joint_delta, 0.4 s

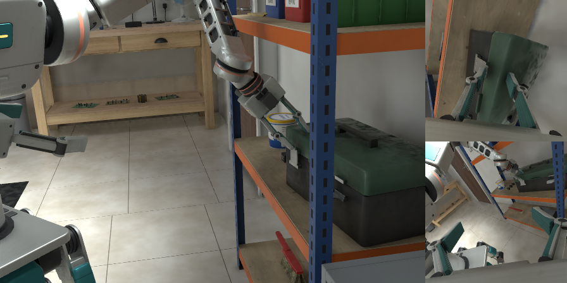R joints 50 26 -19 114 -105 96 -58, 508 -49 348, -16 95 -25, 96 8 -27, 144. L joints -31 134 11 106 -140 59 -161, 644 589 177, 39 51 -77, 47 61 64, 50. Torso joints 147. Camera 1193 -513 551, -57 76 -30, 81 58 -5

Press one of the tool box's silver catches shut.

R506499499500498500503501 L493495502491507488495495 T499
